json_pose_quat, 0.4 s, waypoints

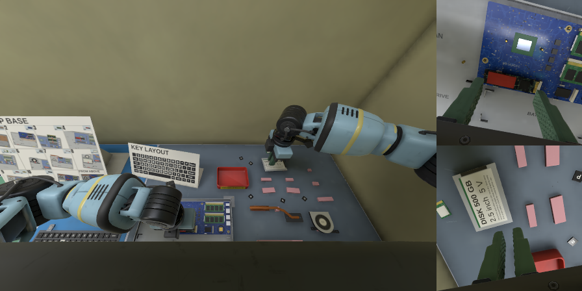R 501 -215 92, 0 0 -100, -100 1 0, 12. L 273 120 48, 0 0 -100, -1 -100 0, 64. Base. Head 0 50. Camera 171 0 585, 64 0 -77, 0 -100 0
{"right": {"position": [0.501, -0.215, 0.092], "rotation": [0.001, 0.705, -0.709, -0.001], "gripper": 0.012}, "left": {"position": [0.273, 0.120, 0.048], "rotation": [0.000, -1.000, 0.004, 0.000], "gripper": 0.064}, "base": [0.000, 0.000, 0.000], "head": [-0.001, 0.879]}

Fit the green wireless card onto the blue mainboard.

{"right": {"position": [0.512, -0.218, 0.089], "rotation": [-0.002, 0.764, -0.645, 0.008], "gripper": 0.048}, "left": {"position": [0.285, 0.141, 0.063], "rotation": [0.001, -1.000, 0.004, 0.000]}, "head": [0.000, 0.878]}
